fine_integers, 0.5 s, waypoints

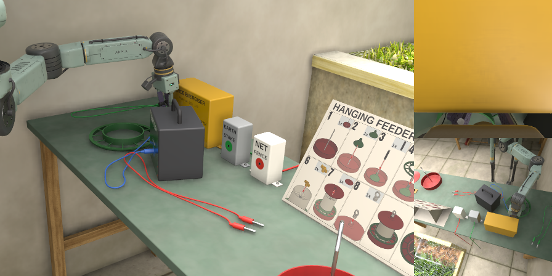R 882 50 849, 15 -3 -99, -21 -98 0, 12. Base. Camera -262 -1076 1465, 70 59 -40, 65 -75 5
88245,5003,84865,30993,-3291,2435,1247,0,0,0

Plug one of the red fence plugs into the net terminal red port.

88137,5025,84966,30989,-3299,2398,3069,-20,3,2
